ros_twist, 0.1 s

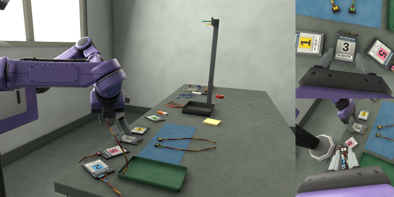R 585 -23 164, -31 54 -78, 87 50 0, 23. L 551 191 18, 50 -5 -87, -10 -100 0, 69. Camera 915 -652 409, -28 93 -24, 95 30 3

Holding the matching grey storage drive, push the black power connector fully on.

right_twist: {linear: {x: 0.000, y: 0.000, z: 0.000}, angular: {x: 0.00, y: 0.00, z: 0.00}}
right_gripper: {position: 0.000}
left_twist: {linear: {x: -0.002, y: -0.006, z: 0.045}, angular: {x: 0.00, y: 0.00, z: -0.04}}
left_gripper: {position: 0.059}
